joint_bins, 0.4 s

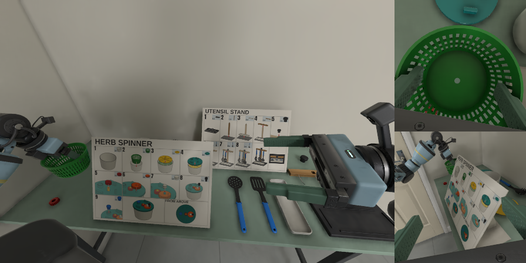R joints 74 26 -22 121 -82 74 -22, 426 -34 347, -2 96 -28, 100 3 5, 110. L joints 14 58 46 101 -119 101 -3, 376 653 155, 36 8 -93, 20 -98 0, 99. Torso joints 403. Base. Head 21 34. Camera 198 33 546, 77 30 -56, 36 -93 0

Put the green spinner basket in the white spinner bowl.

128 128 128 128 128 128 128 255 128 128 128 128 128 128 128 236 128 128 142 123 128 128
